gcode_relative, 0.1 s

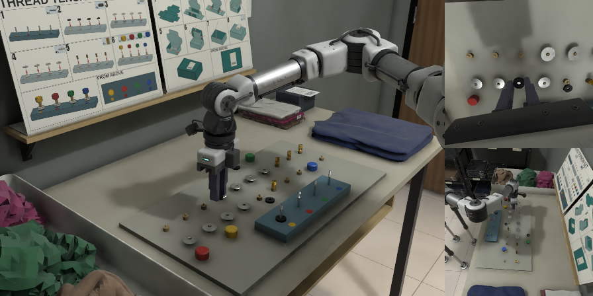R 672 205 78, 1 1 -100, 36 -93 -1, 23. Base. Camera -42 793 597, 70 -59 -40, -64 -77 0

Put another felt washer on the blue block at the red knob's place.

G91 G1 X-15.2 Y-17.5 Z4.5 A-0.4 B-0.1 C1.1 S18.7
